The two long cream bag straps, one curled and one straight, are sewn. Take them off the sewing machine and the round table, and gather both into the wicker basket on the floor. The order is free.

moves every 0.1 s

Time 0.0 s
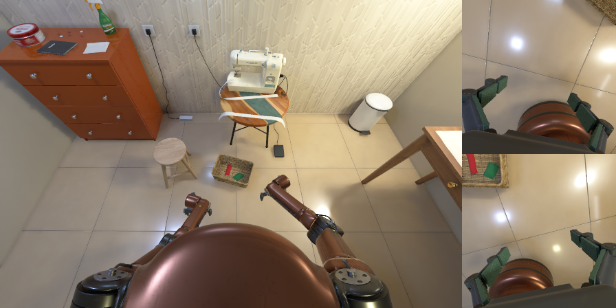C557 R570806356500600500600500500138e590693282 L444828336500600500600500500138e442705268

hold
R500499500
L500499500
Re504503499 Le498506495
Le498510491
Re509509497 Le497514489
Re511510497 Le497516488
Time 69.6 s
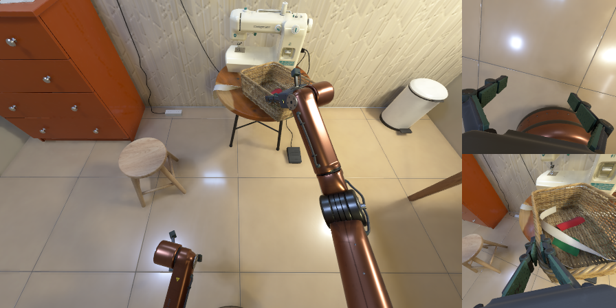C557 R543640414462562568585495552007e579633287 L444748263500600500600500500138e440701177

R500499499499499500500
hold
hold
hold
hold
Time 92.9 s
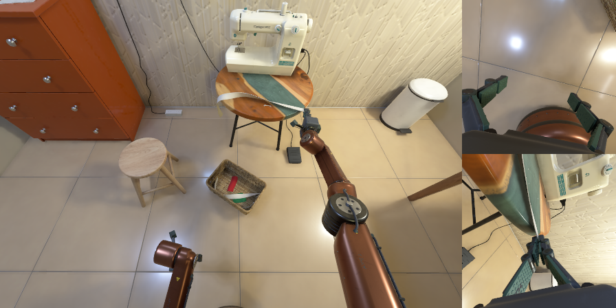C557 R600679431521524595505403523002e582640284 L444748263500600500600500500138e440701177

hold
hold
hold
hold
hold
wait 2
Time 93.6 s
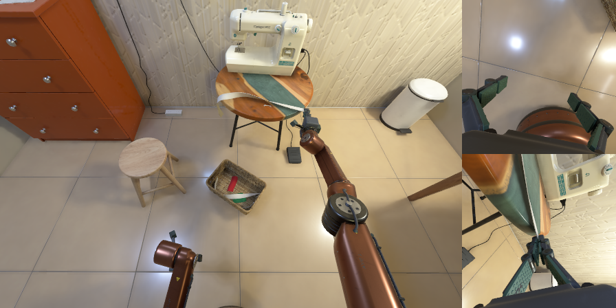C557 R600679431521524595505403523002e582640284 L444748263500600500600500500138e440701177

hold
R500499500
hold
hold
hold
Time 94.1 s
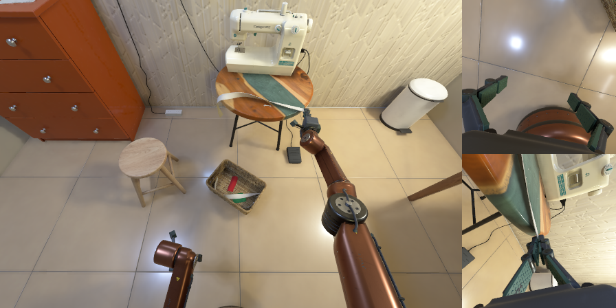C557 R600678431521524595505403523002e582639284 L444748263500600500600500500138e440701177

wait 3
R499496500499499498500
R498492501499498495500
R497487501498497491500e508504496
R495482502498496487500e510504496
R494477503498495483500e512502496
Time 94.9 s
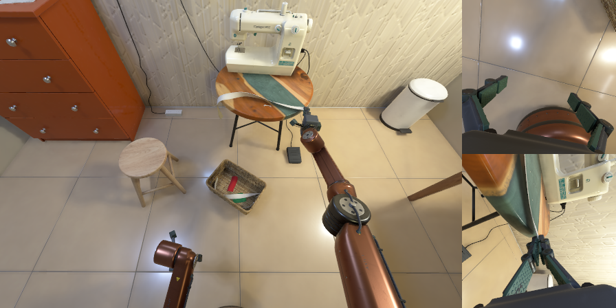C557 R599676432519525595497403526002e583640284 L444748263500600500600500500138e440701177

R493473503498494479500e514496497
R491471503498493477500e515490499
R488470504498493476500e514486500
R487470504498493475500
R485471504498493475500
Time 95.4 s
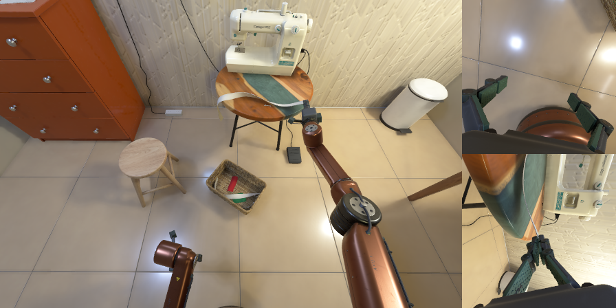C557 R595665434518522596467410527002e588636283 L444748263500600500600500500138e440701177

R485470504498494476500
R483468504498494476500
R482467504498494476500
R480466503498494476500
R477463502498494476500
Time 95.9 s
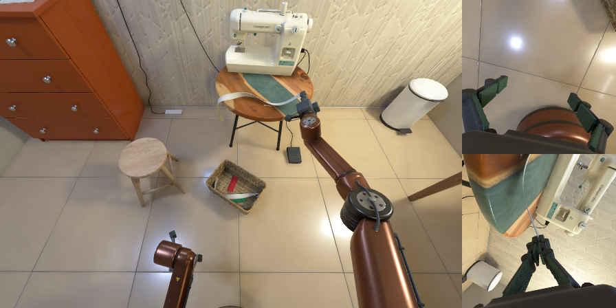C557 R588652435517518597437426525002e592628285 L444748263500600500600500500138e440701177

R475460502498494476500
R470457501499494475500
R467454500499494475500
R463451498499494476500e499460505
R460449496499494476500e498458505
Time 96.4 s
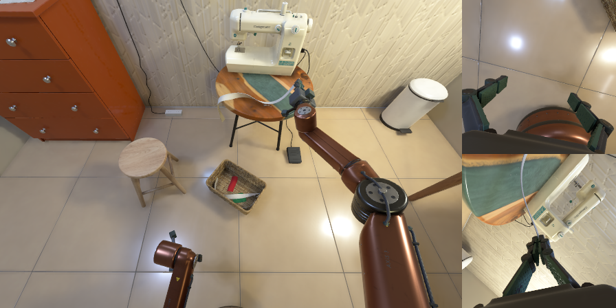C557 R577635436514515598414452520002e593615287 L444748263500600500600500500138e440701177

R458449492499495477500e499457503
R457452486499496479500e500458501
R457458480499497481500e502460499
R458461473499498484500
R460468468499500487500
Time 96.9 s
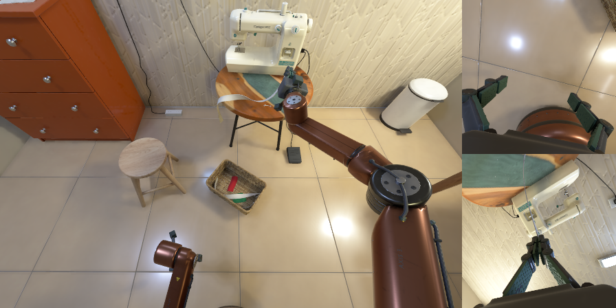C557 R560617430513512599404478515002e593599287 L444748263500600500600500500138e440701177

R461474465498501489500
R463477462498502491500
R464480459498502493500
R465483457498502495500
R466485455499503496500e498479497
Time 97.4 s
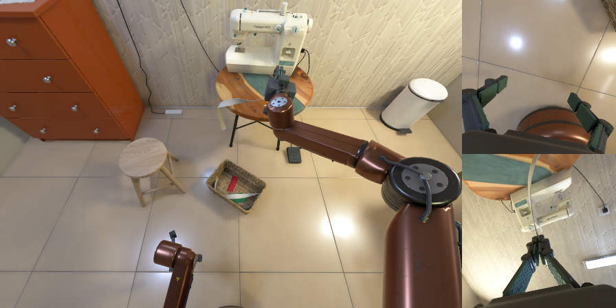C557 R545608415515512598402490517002e595589285 L444748263500600500600500500138e440701177

R466487455499503497500e495480498
R466487454499504497500e493483499
R466488454498504497500e492490501
R466488454498504497500e489490502
R466488454499504497500
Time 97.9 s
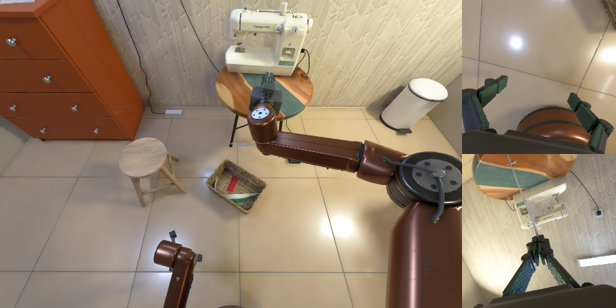C557 R532604397520514597402495521002e593583285 L444748263500600500600500500138e440701177

R466487454499504498500
R468488456499503498500
R471489460499503498500
R476490467499503498500
R481492474
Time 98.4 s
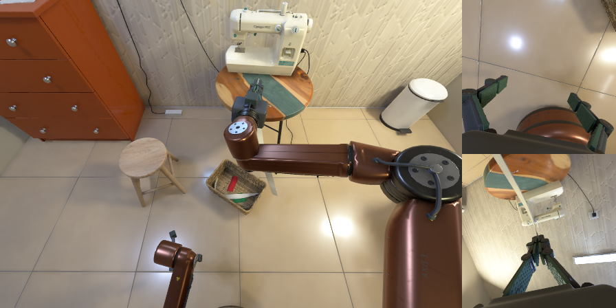C557 R520599381524514596403499524002e587579286 L444748263500600500600500500138e440701177

R488495484
hold
hold
R499499499
hold
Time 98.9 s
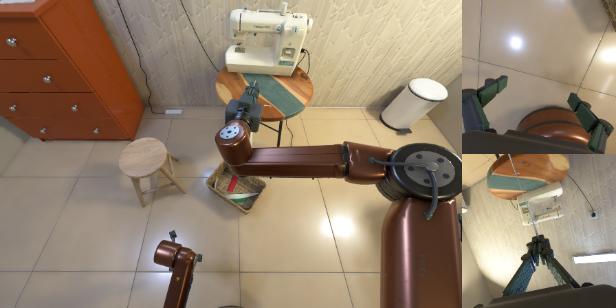C557 R517598377525514596403500526002e585578287 L444748263500600500600500500138e440701177

hold
hold
hold
hold
hold
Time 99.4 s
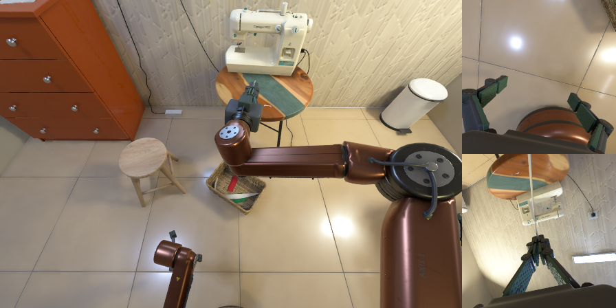C557 R517598377525514596403500526002e584578287 L444748263500600500600500500138e440701177

hold
hold
hold
hold
hold
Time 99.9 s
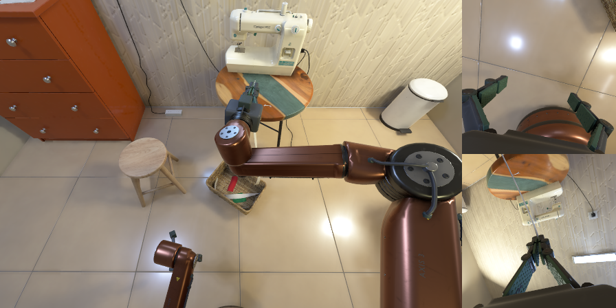C557 R517598377525514596403500526002e584578287 L444748263500600500600500500138e440701177

hold
hold
hold
hold
hold
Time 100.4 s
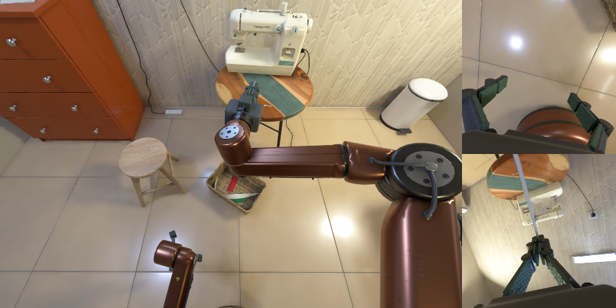C557 R517598377525514596403500526002e584578287 L444748263500600500600500500138e440701177

hold
hold
hold
hold
hold
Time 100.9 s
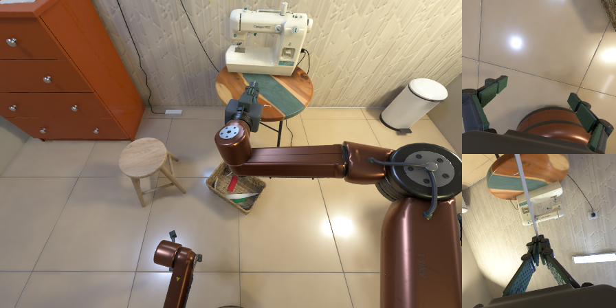C557 R517598377525514596403500526002e584578287 L444748263500600500600500500138e440701177

hold
hold
hold
hold
hold
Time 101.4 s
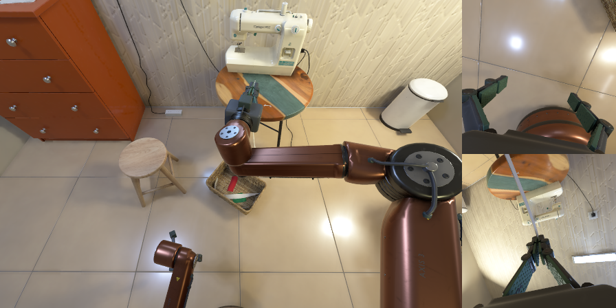C557 R517598377525514596403500526002e584578287 L444748263500600500600500500138e440701177

hold
hold
hold
hold
hold
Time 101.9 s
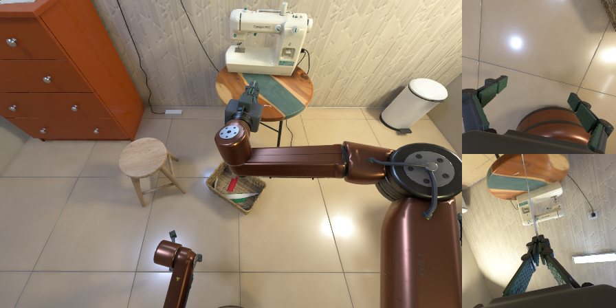C557 R517598377525514596403500526002e584578287 L444748263500600500600500500138e440701177

hold
hold
hold
hold
hold
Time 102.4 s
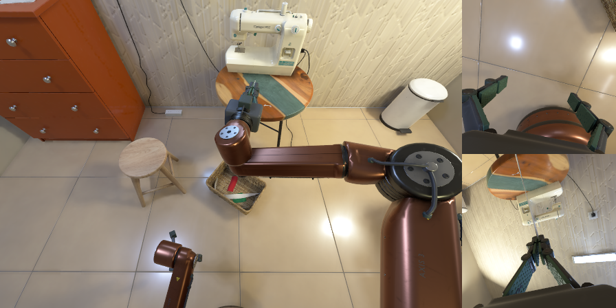C557 R517598377525514596403500526002e584578287 L444748263500600500600500500138e440701177

hold
hold
hold
hold
hold
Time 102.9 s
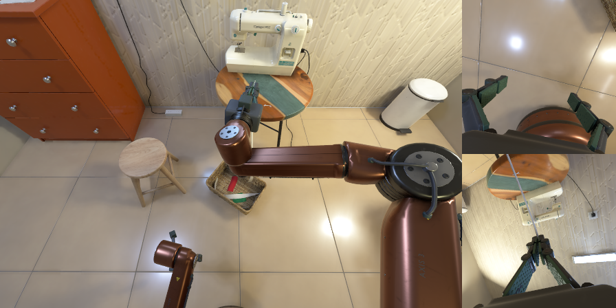C557 R517598377525514596403500526002e584578287 L444748263500600500600500500138e440701177

hold
hold
hold
hold
hold
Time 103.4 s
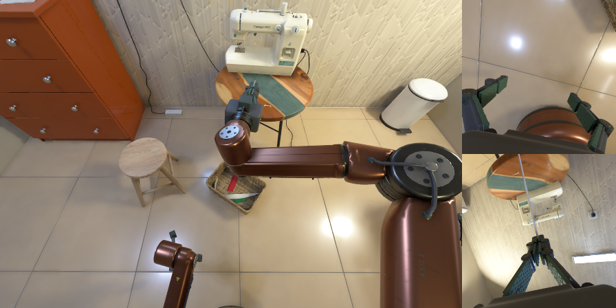C557 R517598377525514596403500526002e584578287 L444748263500600500600500500138e440701177

hold
hold
hold
hold
hold
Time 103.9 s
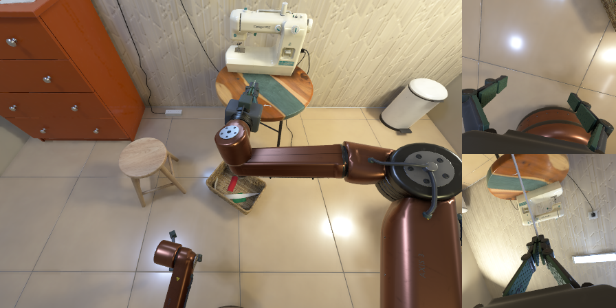C557 R517598377525514596403500526002e584578287 L444748263500600500600500500138e440701177

hold
hold
hold
hold
hold
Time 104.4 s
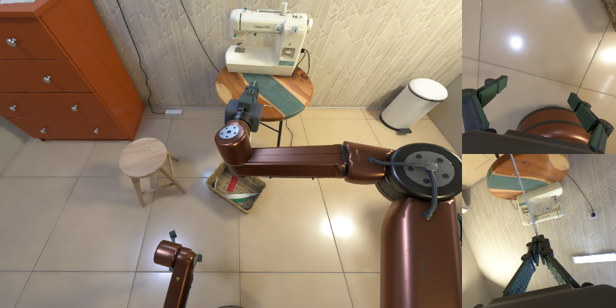C557 R517598377525514596403500526002e584578287 L444748263500600500600500500138e440701177

hold
hold
hold
hold
hold
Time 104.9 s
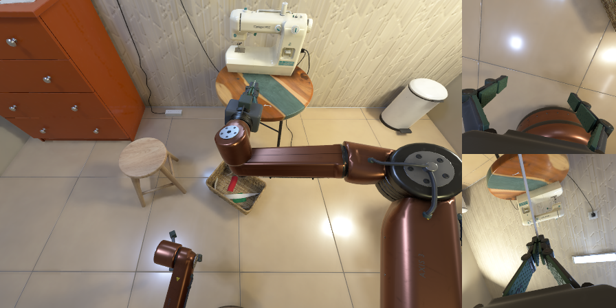C557 R517598377525514596403500526002e584578287 L444748263500600500600500500138e440701177

hold
hold
hold
hold
hold
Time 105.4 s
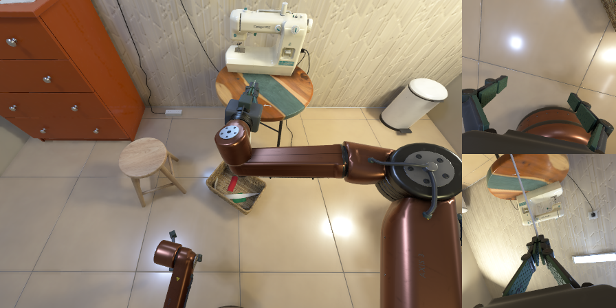C557 R517598377525514596403500526002e584578287 L444748263500600500600500500138e440701177

hold
hold
hold
hold
hold
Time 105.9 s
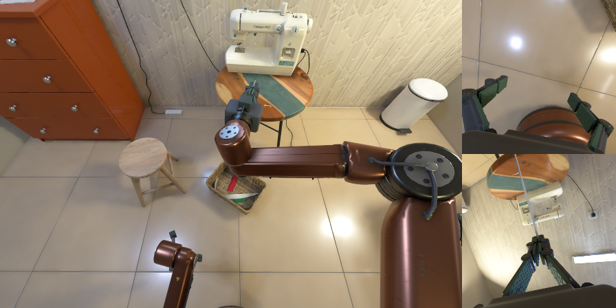C557 R517598377525514596403500526002e584578287 L444748263500600500600500500138e440701177

hold
hold
hold
hold
hold
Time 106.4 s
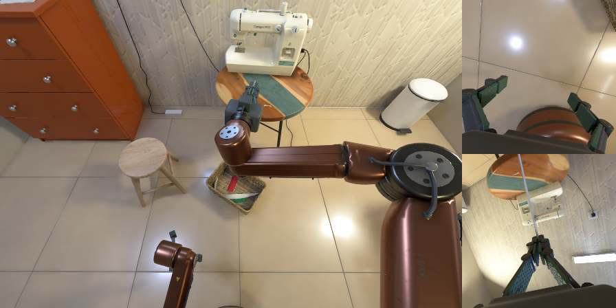C557 R517598377525514596403500526002e584578287 L444748263500600500600500500138e440701177

hold
hold
hold
hold
hold
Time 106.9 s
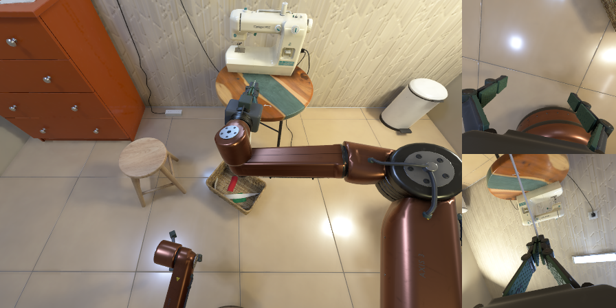C557 R517598377525514596403500526002e584578287 L444748263500600500600500500138e440701177

hold
hold
hold
hold
hold
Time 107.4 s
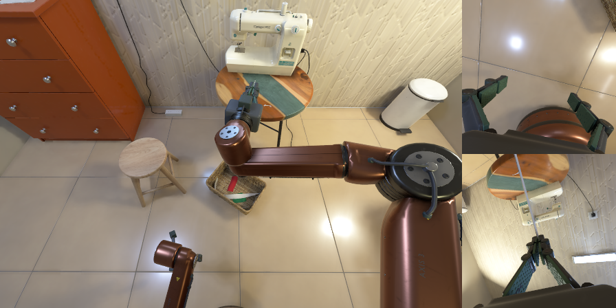C557 R517598377525514596403500526002e584578287 L444748263500600500600500500138e440701177

hold
hold
hold
hold
hold
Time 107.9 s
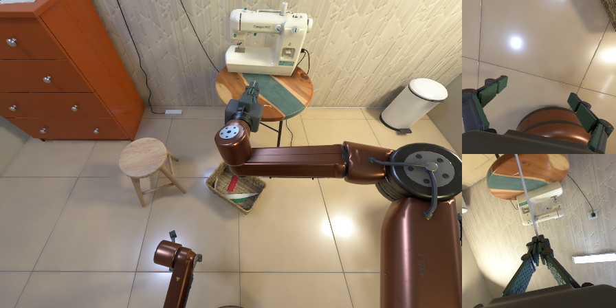C557 R517598377525514596403500526002e584578287 L444748263500600500600500500138e440701177

hold
hold
hold
hold
hold
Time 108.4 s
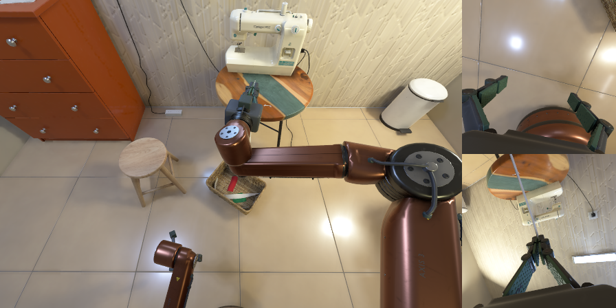C557 R517598377525514596403500526002e584578287 L444748263500600500600500500138e440701177

hold
hold
hold
hold
hold
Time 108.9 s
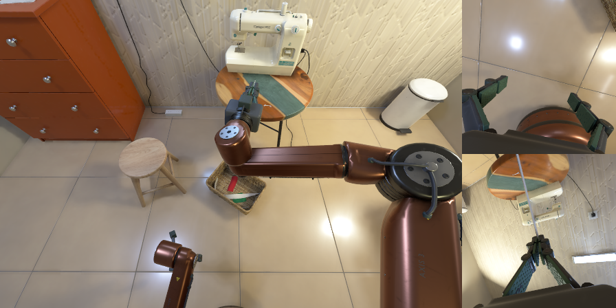C557 R517598377525514596403500526002e584578287 L444748263500600500600500500138e440701177

hold
hold
hold
hold
hold
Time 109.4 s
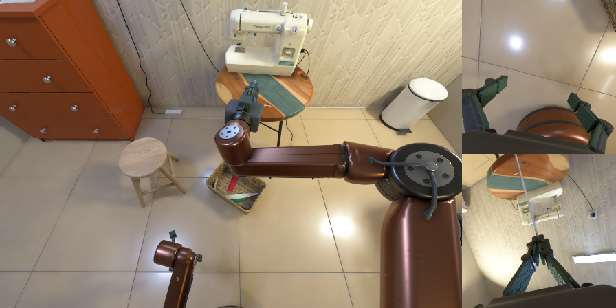C557 R517598377525514596403500526002e584578287 L444748263500600500600500500138e440701177

hold
hold
hold
hold
hold
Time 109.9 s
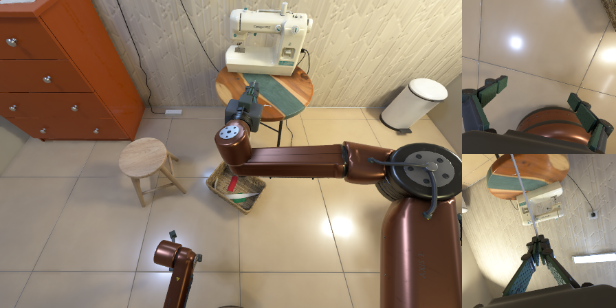C557 R517598377525514596403500526002e584578287 L444748263500600500600500500138e440701177

hold
hold
hold
hold
hold
